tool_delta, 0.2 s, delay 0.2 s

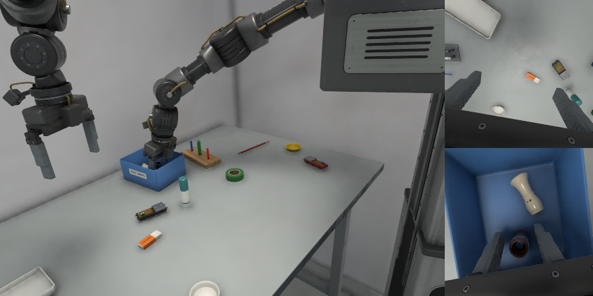R -259 475 919, -29 94 17, 51 0 86, 47. L -326 251 554, 0 100 0, 35 0 94, 110. Base. Camera 515, -3 41 91, 100 7 0

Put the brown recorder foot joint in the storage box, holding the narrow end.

R512500465500500500500 L500500500 B500500500
